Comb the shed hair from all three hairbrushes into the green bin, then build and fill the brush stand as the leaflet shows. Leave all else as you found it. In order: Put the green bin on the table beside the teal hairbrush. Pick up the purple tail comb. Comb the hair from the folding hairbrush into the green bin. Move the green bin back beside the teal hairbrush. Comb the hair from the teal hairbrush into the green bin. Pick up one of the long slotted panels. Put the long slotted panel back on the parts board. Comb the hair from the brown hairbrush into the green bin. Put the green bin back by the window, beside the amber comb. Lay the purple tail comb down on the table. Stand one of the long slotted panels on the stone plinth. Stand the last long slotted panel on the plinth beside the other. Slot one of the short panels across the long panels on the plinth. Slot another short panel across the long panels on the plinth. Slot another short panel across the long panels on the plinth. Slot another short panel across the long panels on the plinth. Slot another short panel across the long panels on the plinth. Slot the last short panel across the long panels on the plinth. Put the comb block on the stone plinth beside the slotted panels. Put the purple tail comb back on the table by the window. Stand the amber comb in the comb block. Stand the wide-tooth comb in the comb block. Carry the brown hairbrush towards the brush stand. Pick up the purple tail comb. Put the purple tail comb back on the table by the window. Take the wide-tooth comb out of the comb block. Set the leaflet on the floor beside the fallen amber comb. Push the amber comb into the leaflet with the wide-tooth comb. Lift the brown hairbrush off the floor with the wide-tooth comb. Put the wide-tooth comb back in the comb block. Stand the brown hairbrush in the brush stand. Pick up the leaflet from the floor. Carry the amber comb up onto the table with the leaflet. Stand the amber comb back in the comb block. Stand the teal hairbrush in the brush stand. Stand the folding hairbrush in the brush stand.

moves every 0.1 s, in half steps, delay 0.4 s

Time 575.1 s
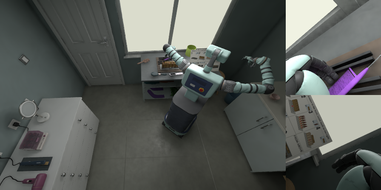C555 R776731515516592536470470590072t513497605i517581605m504582605e765719410 L583800627500598479554482418038t513486605i518436605m504435605e561711564

Lt500495500i500505500m500505500
Lt500495500i500505500m500505500
L500496497t500498500i501500500m500501500
Lt500497499i500502499m500501499
Lt500493498i500505499m500502499
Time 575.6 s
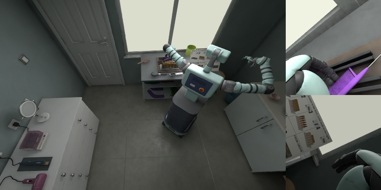C555 R776731515516592536470470590072t513497605i517581605m504582605e765719410 L583800627500598479554482418031t513483605i517440605m504439605e561711564

Lt501491498i499507499m500504499
hold
Lt500494499i500504499m500505499
hold
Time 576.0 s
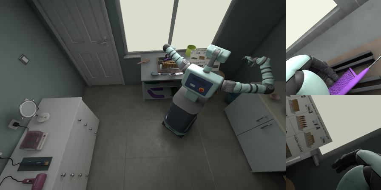C555 R776731515516592536470470590072t513497605i517581605m504582605e765719410 L583800627500598479554482418028t513481604i518440605m504440605e561711564

Li500502500
hold
Lt500498500i500503500m500506499
Lt500497500
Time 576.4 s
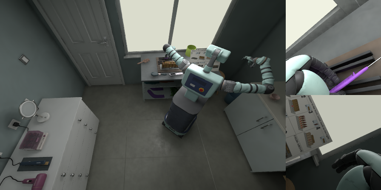C555 R776731515516592536470470590072t513497605i517581605m504582605e765719410 L583800627500598479554482418016t513472603i517447604m504441605e561711564

Li500503499
Lt500497499m500507498
Lt500496499i500503499m500508498
L502494496i500502500
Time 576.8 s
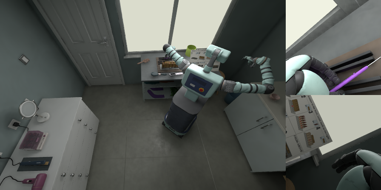C555 R776731515516592536470470590072t513497605i517581605m504582605e765719410 L583800627500598479554482418013t513471603i517449604m504441606e561711564

L502492496
L502486496
L502478496i500502499
L500468494i500502499m500508498
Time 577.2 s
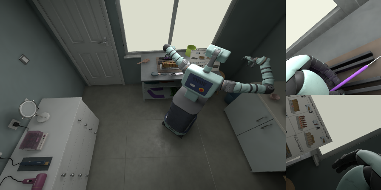C555 R776731515516592536470470590072t513497605i517581605m504582605e765719410 L583800627500598479554482418012t513470603i518450604m504441606e561711564

L499456496t500498500i500502500
L500452497t500501500i500500501m500501500
L500454497t500505502i500497502m500500501
L499460499t500502502i500502501m500503501
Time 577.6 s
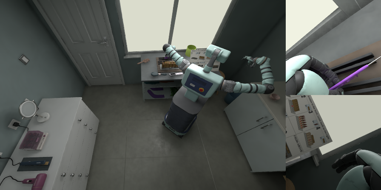C555 R776731515516592536470470590072t513497605i517581605m504582605e765719410 L583797627500598479554482418005t513467602i518452604m504447605e560710564

L500470500
L499482499t500497501i500505500m500505500
L500490497t500496500i500505500m500505500
Lt500495500i500504500m500505500
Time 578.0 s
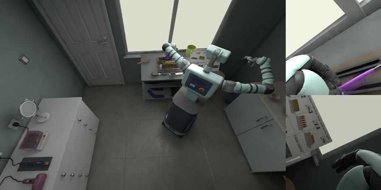C555 R776731515516592536470470590072t513497605i517581605m504582605e765719410 L583788627500598479554482418006t513469603i518451605m504449605e558707561

Lt500498500i500502500m500501500
Lt500495498i500505498m500501499
Lt500492498i499506498m500502499
Lt500498499i500498500m500504497
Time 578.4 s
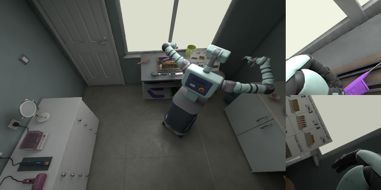C555 R776731515516592536470470590072t513497605i517581605m504582605e765719410 L583785627500598479554482418000t513467604i518456606m504455605e557706560

Lt500514503i500484503m501510487
Lt499529502i498469502m501511471
Lt498540499i496460498m501504465
Lt501532497m501497473
Lt502522497i497483496
Lt501510498
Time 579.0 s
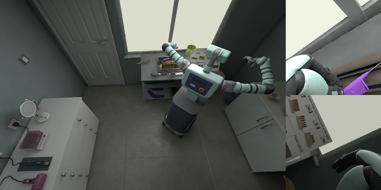C555 R776731515516592536470470590072t513497605i517581605m504582605e765719410 L583785627500598479554482418000t513467605i518453607m504461601e557706560

Li499497499m500499498
Lt500494501i499502501
L503498500504502499500t500490499i499508500
L506502503507506499500t500489494i500511495
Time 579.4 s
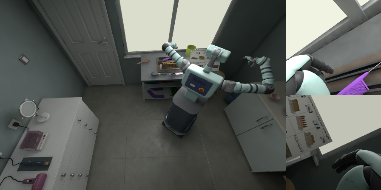C555 R776731515516592536470470590072t513497605i517581605m504582605e765719410 L583785627500598479554482418054t513506604i514414605m505464564e557706560

L511508509513510499500t500488488i500512489
L518516513520514498500t500490488i500511487
L521522516523516498500t500489492i500510492
L521522513520514498500t501489496i501510496
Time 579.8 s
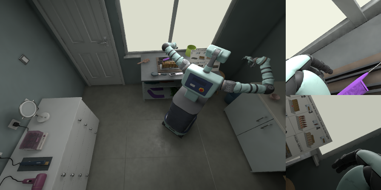C555 R776731515516592536470470590072t513497605i517581605m504582605e765719410 L584785627500598481553483417049t513502604i512418605m505463562e557706560

L517518509514512498500t501490498i501510499
L511510506510508499500t501489499i501511500
L504504502t500500499i500501500
Lt500499499i500502498m500500498
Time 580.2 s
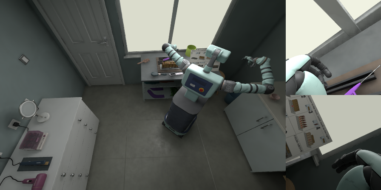C555 R776731515516592536470470590072t513497605i517581605m504582605e765719410 L588790631500600494544495410028t513488592i513433592m505463562e557707561

Lt500504500i501503500m500501500
Lt500498500m500500501
Lt500497501i500503501m500500501
hold
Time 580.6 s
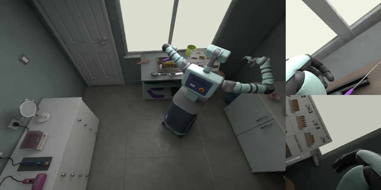C555 R776731515516592536470470590072t513497605i517581605m504582605e765719410 L590792633500600500540500408015t514480590i514442592m505463562e558709562

Lt501496500
Lt500499499i500502499
L499504499t500499500i500501500
L499514499
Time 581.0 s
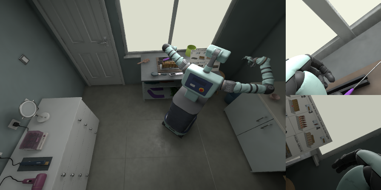C555 R776731515516592536470470590072t513497605i517581605m504582605e765719410 L590792633500600500540500408012t514479591i515445592m505463562e558709562

L499524499t500497499i500503499m500500499
L499530499501500501500t500499500i500499500m499500500
L500528497m500500501
L500524497m500500501
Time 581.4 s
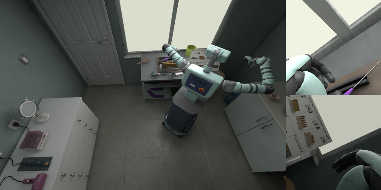C555 R776731515516592536470470590072t513497605i517581605m504582605e765719410 L590793633500600500540500408009t514477590i515446591m505463562e558709562

L500516497
L499508499
L499504499
hold
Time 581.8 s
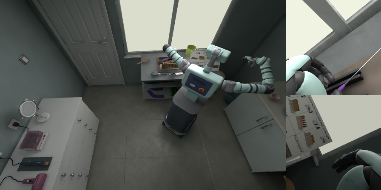C555 R776731515516592536470470590072t513497605i517581605m504582605e765719410 L590800633500600500540500408008t514475590i515446591m505463562e560712564

L500498497
hold
Lt500497500i500502501
Lt500495500i500505501
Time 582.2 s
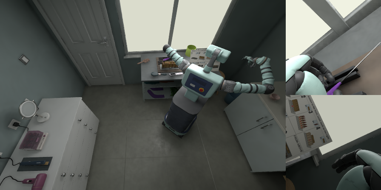C555 R776731515516592536470470590072t513497605i517581605m504582605e765719410 L590802633500600501540501408008t514475591i515446591m505463563e561713565

Li500505500
Li501506500
hold
Li501505500
Lt500498500i500505500
Lt500497500i500505500
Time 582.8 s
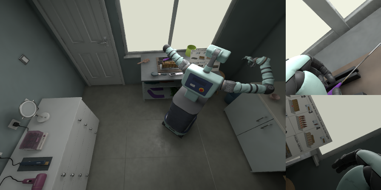C555 R776731515516592536470470590072t513497605i517581605m504582605e765719410 L590802633500600501540501408003t514471591i515448592m505463563e561713565

Lt500496500i500505500
Lt500498500i500502500
Lt501498498i501502498m500500499
Lt501496497i501504497m500500497
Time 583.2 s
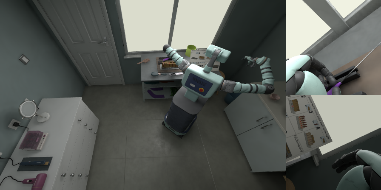C555 R776731515516592536470470590072t513497605i517581605m504582605e765719410 L590802633500600501540501408000t514470591i516454592m505463563e561713565

Li501505497
Lm500500497
Lm500500497
hold
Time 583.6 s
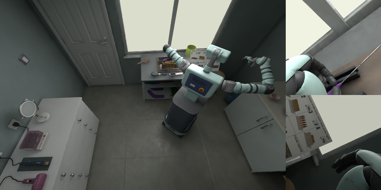C555 R776731515516592536470470590072t513497605i517581605m504582605e765719410 L590802633500600501540501408000t514469591i516455592m505463562e561713565

Lm500500497
hold
hold
Lm500500498
hold
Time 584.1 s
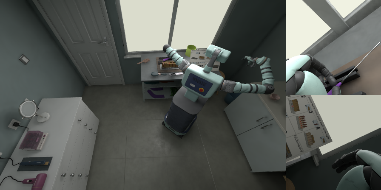C555 R776731515516592536470470590072t513497605i517581605m504582605e765719410 L590802633500600501540501408000t515469591i516455591m505463557e561713565

hold
Lt500495497m500499498
L500496497
L500492497
L499488499
L499484499
L499482499
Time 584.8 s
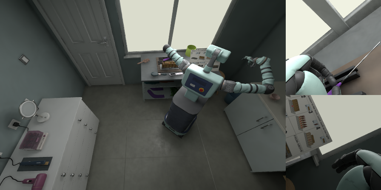C555 R776731515516592536470470590072t513497605i517581605m504582605e765719410 L590802633500600501540501408000t515469591i516455591m505463553e561713565

L499478499
L501474499
L501474499
L499476499
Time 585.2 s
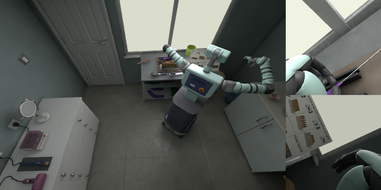C555 R776731515516592536470470590072t513497605i517581605m504582605e765719410 L590800633500600500540500408000t514468590i516455592m505462553e560712564

L499480499
L500486497
hold
hold
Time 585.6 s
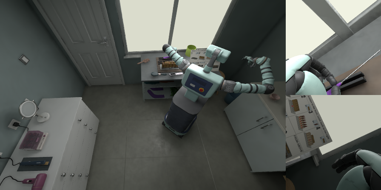C555 R776731515516592536470470590072t513497605i517581605m504582605e765719410 L590796633500600501540501408000t514468590i516455592m505462553e559710563

L499496499
hold
L500496500
L504496507500502500500
L511498517500506497500
L520500530503512494500t501496499i501505497
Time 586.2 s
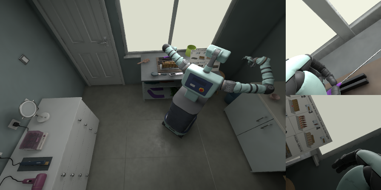C555 R776731515516592536470470590072t513497605i517581605m504582605e765719410 L590794633500600500540501408000t514468590i516455592m505462553e558709562

L524500543503516494500
L528500548503516494500
L529498549504516493500
L529498552504518493500
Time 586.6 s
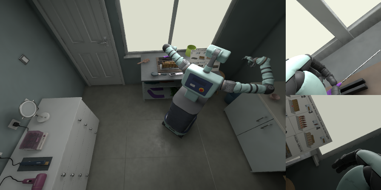C555 R776731515516592536470470590072t513497605i517581605m504582605e765719410 L591794636501600500537500407000t514468590i516455592m505462553e559710563

L529500552504518493500
L529500549504518493500
L529500549507518493500
L527502549507516493500
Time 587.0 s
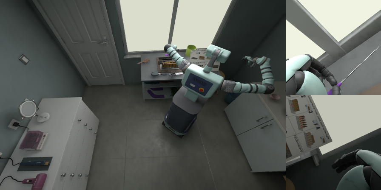C555 R776731515516592536470470590072t513497605i517581605m504582605e765719410 L598795647506600502525500403000t515468591i516455592m505462553e565714567

L524506543503514494500
L519518532503510497500
L511530517503506497500
L505536506503504497500
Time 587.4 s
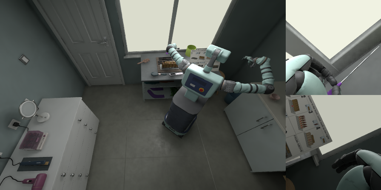C555 R776731515516592536470470590072t513497605i517581605m504582605e765719410 L605795659511599504511502401000t515468591i516455592m505462553e572721572

L500538500
L497532497
L499522496
L499514496
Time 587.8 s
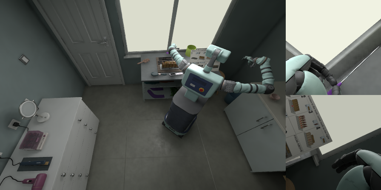C555 R776731515516592536470470590072t513497605i517581605m504582605e765719410 L609801665514599504505503400000t515468591i516455592m505462553e581730574

L502506496
L500500497
L500500497
hold
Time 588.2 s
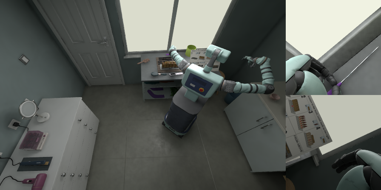C555 R776731515516592536470470590072t513497605i517581605m504582605e765719410 L608808665515599504504504400000t515468591i516455592m505462553e584736574

hold
Lt500498499i501503498
Lt500500501i500501500
Lt500501500i500499500
Lt500502500i499498500
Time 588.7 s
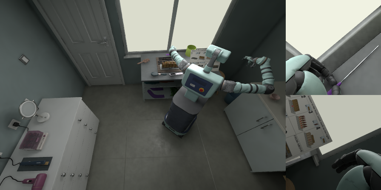C555 R776731515516592536470470590072t513497605i517581605m504582605e765719410 L608808665514599505504504400000t515468590i516455592m505462553e585737574

Lt500503500i500497500
Lt500504501i499496500
Lt500511501i499489500m500501504
Lt499513501i498486500m500500505
Lt499515502i499488500m500500505
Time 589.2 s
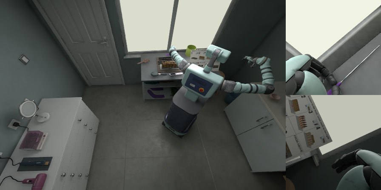C555 R776731515516592536470470590072t513497605i517581605m504582605e765719410 L608808665514599505504504400000t515469590i516454592m505462553e585737574

Lt499512501i500497500m500500505
Lt499509501i500502500m500501504
Lm500501503
Lt499504501m500500502
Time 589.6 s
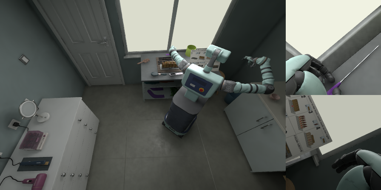C555 R776731515516592536470470590072t513497605i517581605m504582605e765719410 L608808665514599505504504400009t515475589i515444591m505463556e585737574

Lt499502501
Lt500502501
Lt500501500
L499498496t500500501
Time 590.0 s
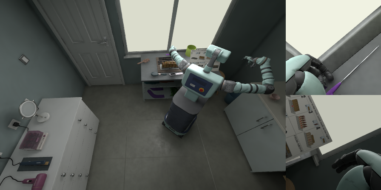C555 R776731515516592536470470590072t513497605i517581605m504582605e765719410 L608808665514599504504504400019t514485590i514442591m505464561e585737574

L499492496t500499500
L497480497t499499500
L496464496t499497500
L492448491500498500500t500496500
L486436488499496499500e476448498
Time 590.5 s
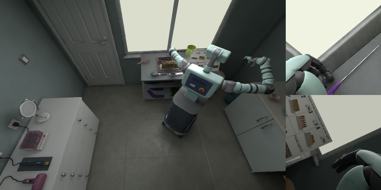C555 R776732515516592536470470590072t513497605i517581605m504582605e765719410 L608808665514599504504504400019t514484590i514442591m505463562e584737574

L478430482497494497500
L466428472496490496500
L450430461495484494500
L437434453493480493500
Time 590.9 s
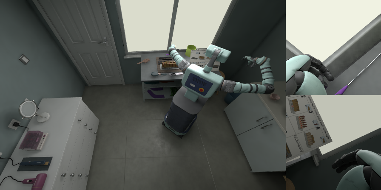C555 R776731515516592536470470590072t513497605i517581605m504582605e765719410 L607802665514599505505504400016t514481590i514442591m505463562e581731574

L431438449492478491500
L430440448492476491500
L431440447492476491500
L430438448490476490500
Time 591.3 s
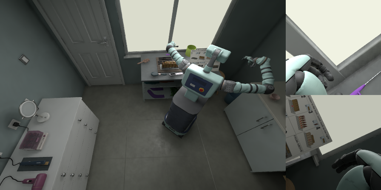C555 R776731515516592536470470590072t513497605i517581605m504582605e765719410 L600787660517599504513502401014t514480590i514442591m505463562e570717570

L432442451492478491500
L441450454493480493500
L453460464493484493500
L467470476495490494500
